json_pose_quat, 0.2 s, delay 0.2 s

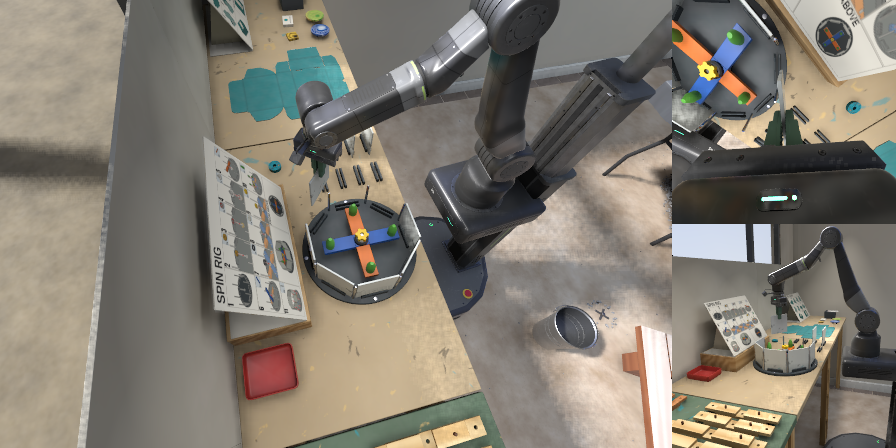R 554 -112 226, -1 -1 -100, 73 -68 0, 4. Base. Camera 692 405 917, -17 -45 -88, -95 31 2
{"arm": {"position": [0.554, -0.112, 0.226], "rotation": [0.002, 0.917, 0.400, -0.004], "gripper": 0.004}, "base": [0.000, 0.000, 0.000]}

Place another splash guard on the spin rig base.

{"arm": {"position": [0.575, -0.069, 0.219], "rotation": [0.001, 0.938, 0.346, 0.000], "gripper": 0.000}}
